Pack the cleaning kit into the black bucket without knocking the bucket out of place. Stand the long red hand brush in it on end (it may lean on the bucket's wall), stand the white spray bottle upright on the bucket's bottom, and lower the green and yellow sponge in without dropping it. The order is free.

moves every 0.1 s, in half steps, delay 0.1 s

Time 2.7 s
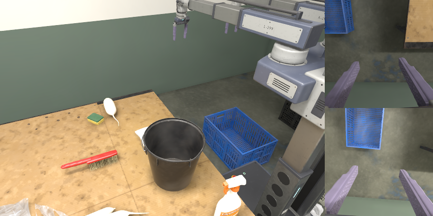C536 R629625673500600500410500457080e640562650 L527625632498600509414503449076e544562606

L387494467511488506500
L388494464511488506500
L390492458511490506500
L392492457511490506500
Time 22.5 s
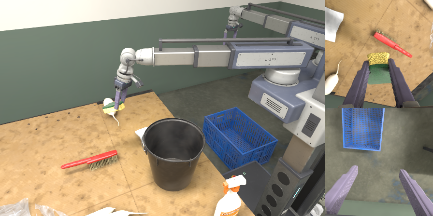C536 R629648673500600500410500457080e640585650 L453646455476597495457484411034e492585461

L597502426490496486500
L599500429490496484500
L602500432492496485500
L604500433492496485500
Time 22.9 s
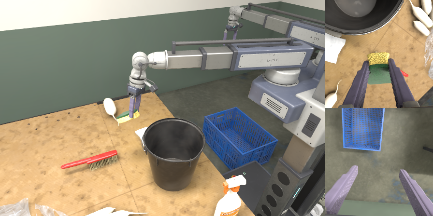C536 R629648673500600500410500457080e640585650 L471647441485598488458483411034e504585453

L604498437492494485500
L608496440492494485500
L608496445493494483500
L611496450493496483500
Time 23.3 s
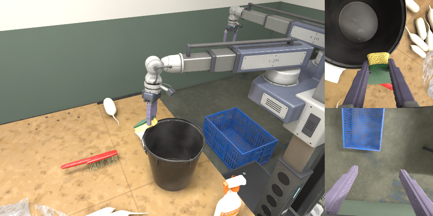C536 R629648673500600500410500457080e640585650 L492647429495599483460483410034e518585445

L612494452493494483500
L611494456495494484500
L591494466496494486500
L566494477497496491500
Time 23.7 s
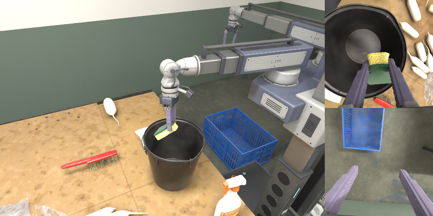C536 R629648673500600500410500457080e640585650 L513647420507598480461484409034e532585440

L535496490
L514496496499500497500
hold
hold
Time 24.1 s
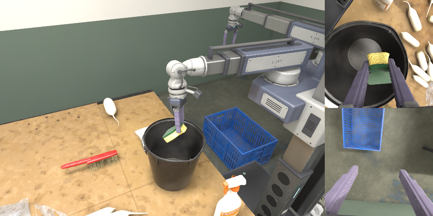C536 R629648673500600500410500457080e640585650 L520647418510597479461485409034e537585439

hold
R502500501 L502500501
R502506501 L502506501
R500516500e500516500 L500514500e498516499
R500526500e500528500 L500526500e498528499
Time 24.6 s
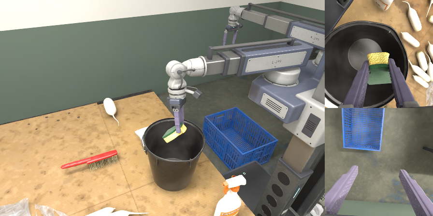C536 R629649673500600500410500457080e640586650 L520647418511597479461485409034e537586439

R500536500e500536500 L500534500e498536499
R502544501e500544500 L502544501e501544498
R502552501e500548500 L502552501e501548498
R502560501e500550500 L502560501e502550494
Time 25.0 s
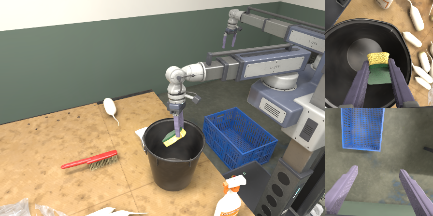C536 R629655673500600500410500457080e640592650 L519653418511597479461485409034e537592439

R502562501e500550500 L502562501e502550494
R502562501e500550500 L502560501e501550496
R502562501e500550500 L502558501e501550498
R502564501e500550500 L500560500e499550497
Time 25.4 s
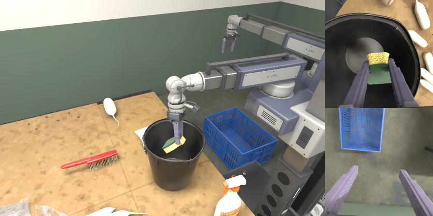C536 R629666673500600500410500457080e640605650 L520665418510598480462485409034e537605438

R500562500e500548500 L499560502e499548497
R500562500e500550500 L501560503e501550498
R500562500e500550500 L502560501e500550500
R502562501e500550500 L502560501e501550498
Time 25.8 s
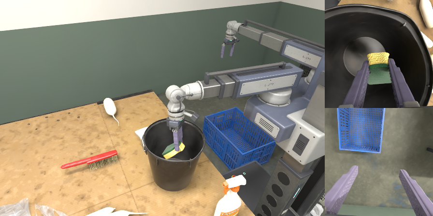C536 R629675673500600500410500457080e640613650 L519674418510598480462485409034e537613438

R502562501e500550500 L500560500e499550497
R502562501e500550500 L502560501e501550498
R502562501e500550500 L502560501e501550498
R502562501e500550500 L502558501e500550500
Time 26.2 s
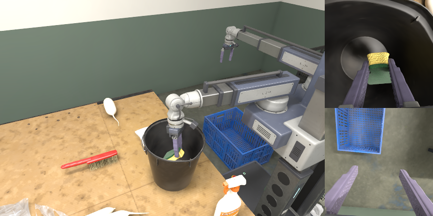C536 R629685673500600500410500457080e640622650 L519684418510598480462485409034e537622438

R502560501e500550500 L500558500e498550499
R500562500e500550500 L500560500e499550497
R500564500e500550500 L502562501e501550498
R500562500e500550500 L502560501e501550498
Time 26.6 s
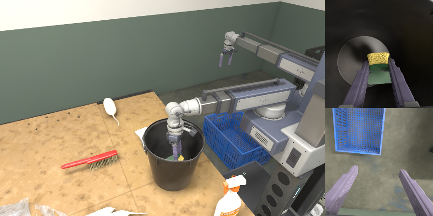C536 R629695673500600500410500457080e640632650 L519694418510597480462485409034e537632438

R502562501e500550500 L502560501e500550500
R502562501e500550500 L500560500e498550499
R502562501e500550500 L500560500e499550497
R500560500e500550500 L500558500e500550500
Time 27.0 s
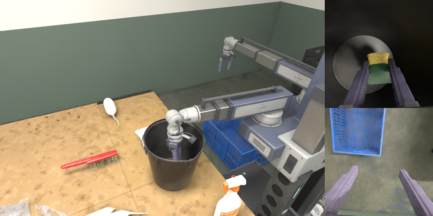C536 R629705673500600500410500457080e640643650 L520704418510598480462485409034e537643438

R500558500e500550500 L502554501e500550500
R500550500e500550500 L502548501e499550504
R502540501e500542500 L502538501e499542504
R502526501e500528500 L502526501e497528501
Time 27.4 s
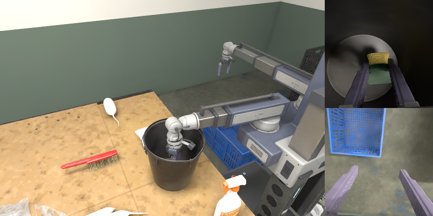C536 R629716673500600500410500457080e640655650 L520715418510597479461485409034e537655439

R502512501e500512500 L502510501e500512500
hold
hold
hold
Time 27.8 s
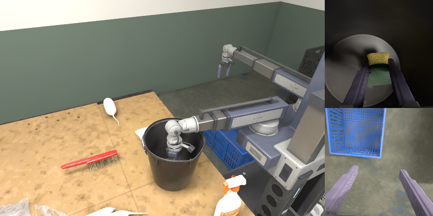C536 R629719673500600500410500457080e640656650 L520717418511597479461485409034e537656439

L500498500500500500538
hold
hold
hold
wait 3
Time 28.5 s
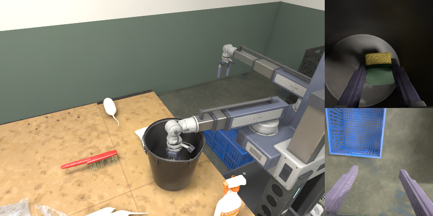C536 R629719673500600500410500457080e640656650 L520717418511597479461485409049e537656439

hold
hold
hold
hold
